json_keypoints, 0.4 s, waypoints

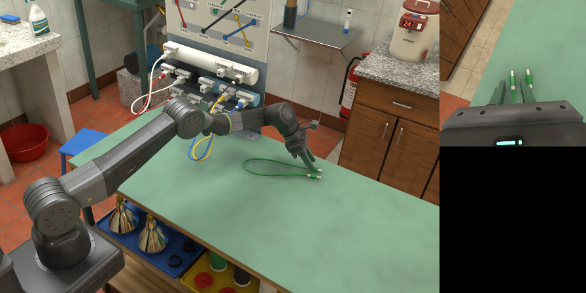R 827 -399 37, 22 -54 -81, -92 -39 0, 32. Base. Camera -306 -812 979, 65 47 -60, 60 -80 2
{"arm": {"points": [800.1, -334.7, 135.0, 850.6, -389.1, 37.2, 803.0, -408.9, 37.3]}, "base": [0.0, 0.0, 0.000]}

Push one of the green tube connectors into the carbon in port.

{"arm": {"points": [803.7, -343.0, 114.4, 854.3, -397.4, 16.7, 806.8, -417.2, 16.7]}, "base": [-0.1, 0.0, 0.000]}
